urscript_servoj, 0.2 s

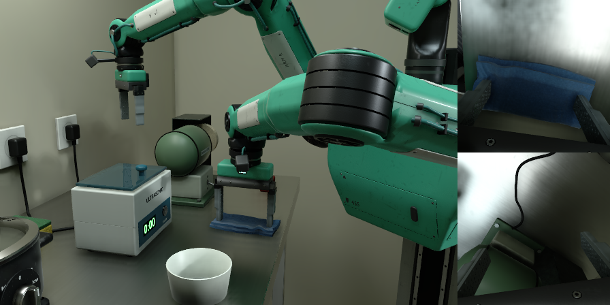R joints 140 -11 118 98 42 74 113, 491 -518 204, 0 0 -100, 0 -100 0, 110. L joints 106 -8 -98 102 -77 77 -30, 360 -179 22, 0 0 -100, 67 -74 0, 100. Torso joints 544. Camera 820 517 351, -50 -84 -22, -86 51 1
servoj([2.4387, -0.1926, 2.0573, 1.7036, 0.7280, 1.2963, 1.9735]) # right
rq_move(0) # right
servoj([1.8506, -0.1450, -1.7080, 1.7862, -1.3396, 1.3447, -0.5199]) # left
rq_move(23) # left
set_torso([0.544])

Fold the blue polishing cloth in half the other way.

servoj([1.8566, -0.1381, -1.6928, 1.7852, -1.3273, 1.3514, -0.5260]) # left
rq_move(46) # left
